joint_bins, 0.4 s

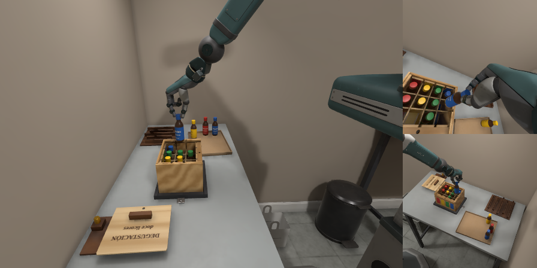R joints -65 47 94 2 0, 320 583 1038, 0 0 -100, 43 90 0, 5, tips 15 33 125, 15 63 126, 6 44 69. Torso joints 810. Base. Camera -320 537 1254, 91 -5 -42, -6 -100 -1

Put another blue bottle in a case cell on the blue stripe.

129 148 122 115 127 0 128 128 128 128 128 128 128 128 128 128 128 128 128
